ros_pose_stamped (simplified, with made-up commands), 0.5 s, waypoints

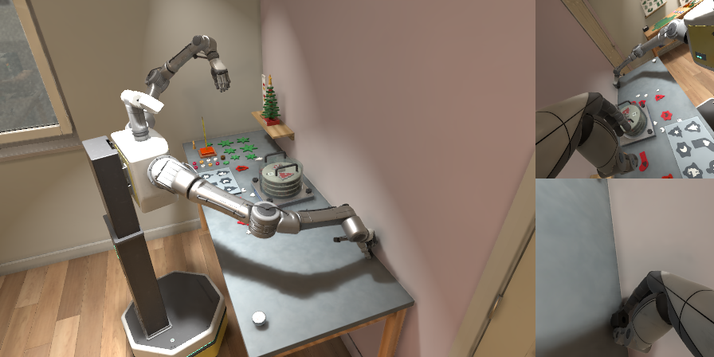R 691 -717 821, 21 -31 -93, 83 56 0, 12, tips 15 31 134, 16 70 135, 6 47 78, -11 43 69. L 567 275 1320, 1 0 -100, -4 100 0, 38, tips 14 -24 134, 25 -78 136, 7 -78 136, -11 -78 131. Base. Camera -228 -1359 1845, 47 71 -52, 82 -57 -3
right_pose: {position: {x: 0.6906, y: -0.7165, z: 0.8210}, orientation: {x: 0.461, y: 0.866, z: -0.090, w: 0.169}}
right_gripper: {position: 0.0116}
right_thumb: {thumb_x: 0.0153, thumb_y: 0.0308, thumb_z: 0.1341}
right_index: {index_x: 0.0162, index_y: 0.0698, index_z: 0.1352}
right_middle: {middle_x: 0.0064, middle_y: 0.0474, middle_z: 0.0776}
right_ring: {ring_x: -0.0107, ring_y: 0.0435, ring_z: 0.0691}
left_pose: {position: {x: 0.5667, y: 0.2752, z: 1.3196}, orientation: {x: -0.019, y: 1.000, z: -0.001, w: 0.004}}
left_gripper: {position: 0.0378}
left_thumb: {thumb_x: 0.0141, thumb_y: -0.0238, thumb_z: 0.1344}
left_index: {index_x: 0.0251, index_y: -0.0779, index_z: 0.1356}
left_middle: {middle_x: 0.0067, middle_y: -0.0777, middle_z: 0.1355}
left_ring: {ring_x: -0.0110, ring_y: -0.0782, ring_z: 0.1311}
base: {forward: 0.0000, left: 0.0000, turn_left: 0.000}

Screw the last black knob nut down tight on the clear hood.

right_pose: {position: {x: 0.6908, y: -0.7164, z: 0.8213}, orientation: {x: 0.461, y: 0.866, z: -0.090, w: 0.169}}
right_gripper: {position: 0.0000}
right_thumb: {thumb_x: 0.0185, thumb_y: 0.0657, thumb_z: 0.1188}
right_index: {index_x: 0.0225, index_y: 0.0361, index_z: 0.1194}
right_middle: {middle_x: 0.0065, middle_y: 0.0474, middle_z: 0.0719}
right_ring: {ring_x: -0.0106, ring_y: 0.0445, ring_z: 0.0633}
left_pose: {position: {x: 0.5666, y: 0.2751, z: 1.3196}, orientation: {x: -0.019, y: 1.000, z: -0.001, w: 0.004}}
left_gripper: {position: 0.0380}
left_thumb: {thumb_x: 0.0144, thumb_y: -0.0243, thumb_z: 0.1338}
left_middle: {middle_x: 0.0067, middle_y: -0.0772, middle_z: 0.1355}
left_ring: {ring_x: -0.0109, ring_y: -0.0775, ring_z: 0.1311}
base: {forward: 0.0001, left: 0.0001, turn_left: 0.000}
